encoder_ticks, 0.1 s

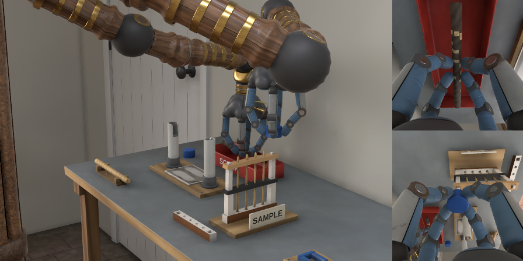R joints 63 64 -92 114 65 -98 -73, 600 -294 228, 0 0 -100, -54 84 0, 32, tips 0 -25 178, 25 0 178, 0 27 178, -26 0 178. L joints -40 59 70 42 -55 -79 32, 810 -10 62, 0 1 -100, -84 -54 0, 24, tips 0 21 179, 23 -1 179, 1 -23 178, -21 1 178. Torso joints 514. Base. Camera -627 -1276 676, 67 69 -28, 72 -70 0
2764,2775,996,3342,2785,931,1212,32,0,-25,178,25,0,178,0,27,178,-26,0,178,1598,2717,2849,2525,1417,1151,2417,24,0,21,179,23,-1,179,1,-23,178,-21,1,178,514,0,0,2048

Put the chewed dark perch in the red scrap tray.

2764,2775,996,3342,2785,931,1212,17,-1,2,163,-13,-1,151,-1,-12,153,12,-1,153,1619,2711,2842,2481,1419,1180,2435,9,0,17,177,18,3,176,-2,-19,176,-17,-2,176,514,0,0,2048
